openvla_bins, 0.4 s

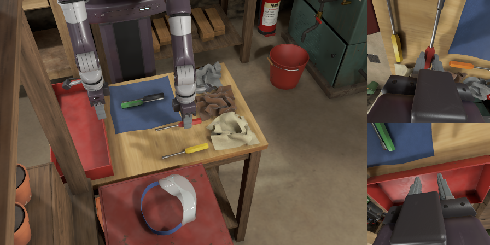R -296 -42 1357, 3 67 74, 25 72 -65, 43. L 10 -1 1383, 3 68 73, -25 -71 66, 22. Base. Camera 1874, -3 -68 -74

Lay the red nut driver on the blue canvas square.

128 128 128 128 128 128 116 89 100 149 128 128 128 47 128 128 128
